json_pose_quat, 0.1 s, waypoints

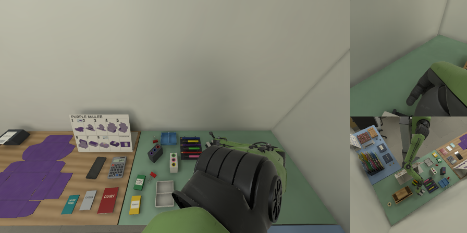R 182 -644 55, 37 -20 -91, -48 -88 0, 21, tips 15 22 125, 15 72 125, 6 44 75, -10 40 66. Base. Head -49 46. Camera 103 -61 848, 46 -52 -72, -75 -66 0
{"arm": {"position": [0.182, -0.644, 0.055], "rotation": [0.051, 0.946, -0.242, 0.209], "gripper": 0.021, "thumb": [0.015, 0.022, 0.125], "index": [0.015, 0.072, 0.125], "middle": [0.006, 0.044, 0.075], "ring": [-0.010, 0.040, 0.066]}, "base": [0.000, 0.000, 0.000], "head": [-0.851, 0.800]}

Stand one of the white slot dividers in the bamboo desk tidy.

{"arm": {"position": [0.182, -0.644, 0.042], "thumb": [0.014, 0.022, 0.124], "ring": [-0.010, 0.040, 0.067]}, "head": [-0.845, 0.800]}
